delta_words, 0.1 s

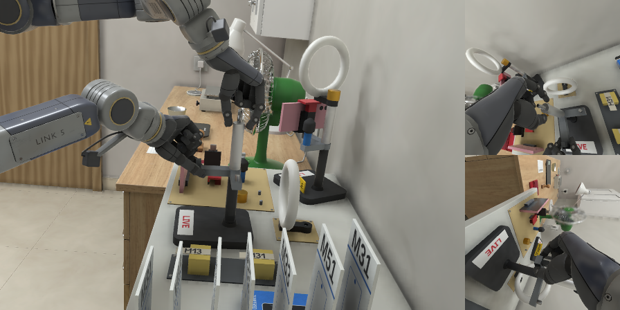R -36 320 764, 76 65 7, -10 0 100, 7, tips 16 31 125, 17 61 126, 6 45 62, -10 43 56, -22 41 51. L 32 222 769, 0 100 0, -92 0 -39, 8, tips 5 -31 124, 26 -64 125, 7 -44 69, -10 -42 62, -21 -41 56. Camera 453, 3 35 94, 100 -9 0

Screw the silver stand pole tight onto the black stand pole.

R right 0 close 7t501512497i501488496m500500500r500500500l500500500 L right 0 tipaway 0 open 5t513503500i489497500m500500499r500500500l500500500
